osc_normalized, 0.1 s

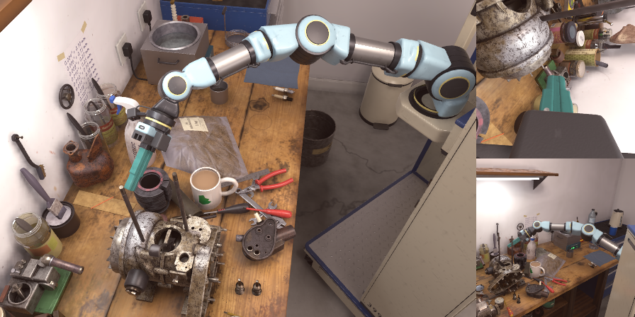R 1018 -319 227, 75 38 -54, 58 1 81, 0. Camera 1115 255 944, -36 -53 -77, -82 57 -1

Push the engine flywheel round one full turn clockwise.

[0.008, 0.002, -0.002, 0.000, 0.000, 0.000, 1.00]
